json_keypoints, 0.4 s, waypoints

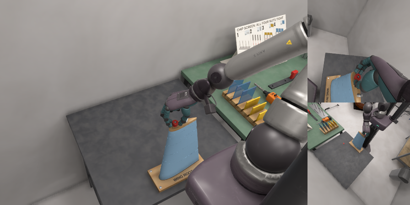R 352 66 371, -1 0 -100, 58 82 -1, 20, tips 12 27 124, 25 61 126, 6 63 125, -10 43 56, -22 42 51. Base. Camera -103 432 1041, 60 -37 -71, -48 -88 4
{"arm": {"points": [352.7, 66.1, 490.9, 340.3, 49.5, 371.0, 363.1, 81.9, 370.7], "thumb": [12.1, 27.4, 124.1], "index": [24.7, 61.5, 125.6], "middle": [6.0, 62.5, 124.5], "ring": [-10.5, 43.3, 55.6], "little": [-22.0, 41.6, 51.0]}, "base": [0.0, 0.0, 0.000]}

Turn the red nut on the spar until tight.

{"arm": {"points": [356.0, 61.3, 491.2, 363.4, 36.4, 371.3, 347.6, 84.6, 371.1], "thumb": [14.6, 23.7, 124.0], "index": [23.6, 69.8, 125.6], "middle": [6.0, 69.1, 125.5], "ring": [-10.3, 40.1, 64.8], "little": [-21.0, 38.5, 56.5]}}
